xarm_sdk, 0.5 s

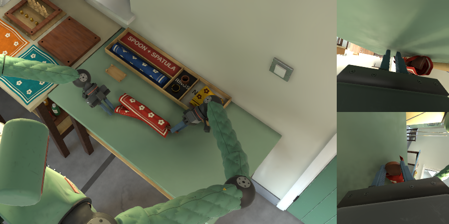R 691 -50 40, -79 37 -48, -51 2 86, 40. L 585 249 18, 0 -83 -55, 100 0 0, 15. Base. Camera 16 -562 1809, 36 30 -88, 64 -77 0
right.set_servo_cartesian([691.5, -50.5, 40.0, 119.4, 10.2, -109.6])
right.set_gripper_position(307)
left.set_servo_cartesian([585.5, 249.4, 17.8, 179.6, 56.4, 89.6])
left.set_gripper_position(120)
base.move(0.0, 0.0, 0.0)

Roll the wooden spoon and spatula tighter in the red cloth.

right.set_servo_cartesian([692.0, -50.3, 39.4, 119.4, 10.0, -109.6])
right.set_gripper_position(232)
left.set_servo_cartesian([579.2, 266.9, 28.6, 169.9, 51.0, 82.3])
